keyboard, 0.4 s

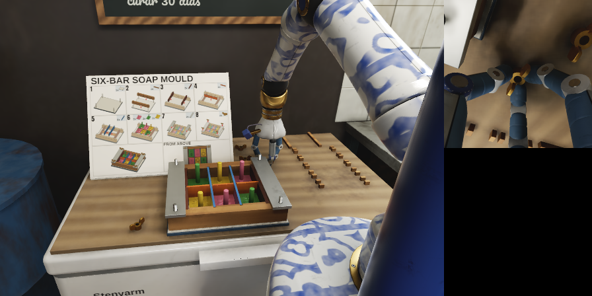R 146 457 796, 0 100 0, -7 0 100, 12, tips 0 -15 147, 12 8 146, -11 7 146. Base. Camera 1336, 0 46 89, 100 -1 0

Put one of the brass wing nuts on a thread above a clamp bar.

> r5 x12 thumb 0 -2 1 index 3 0 1 middle -2 1 2
